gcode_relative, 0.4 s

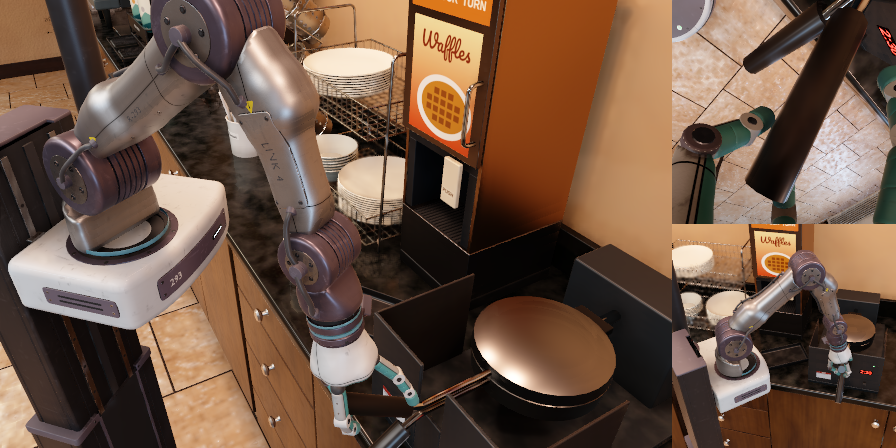R 412 -95 204, 18 -5 -98, 85 -50 18, 51, tips 0 -14 123, 60 34 123, -12 7 123. Camera 516 -496 747, -25 80 -55, 96 29 -2

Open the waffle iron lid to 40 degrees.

G91 G1 X1.1 Y2.1 Z12.4 A-0.1 B0.2 C0.4 S51.2
